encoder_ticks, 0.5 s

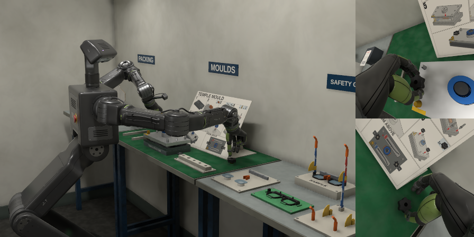R joints 85 56 -86 80 98 -54 -17, 582 -298 55, 0 1 -100, 79 61 0, 50, tips 15 15 124, 24 79 126, 6 79 126, -10 41 65, -21 39 59. L joints 115 33 -109 131 79 -100 137, 386 154 103, -1 -1 -100, -72 -69 1, 32, tips 15 -23 124, 24 -70 125, 7 -70 125, -10 -43 56, -22 -42 51. Torso joints 310. Base. Camera -385 -1927 600, 38 90 -20, 92 -39 -1
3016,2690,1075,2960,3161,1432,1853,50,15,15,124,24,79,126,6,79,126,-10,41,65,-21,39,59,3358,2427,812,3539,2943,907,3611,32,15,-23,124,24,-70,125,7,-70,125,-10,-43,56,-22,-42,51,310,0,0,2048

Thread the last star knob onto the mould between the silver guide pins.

3016,2690,1075,2960,3161,1432,1853,50,15,14,124,24,79,126,6,79,126,-10,41,65,-22,39,59,3350,2438,803,3546,2925,913,3613,17,17,-39,120,23,-62,124,6,-62,123,-10,-43,56,-21,-42,51,310,0,0,2048
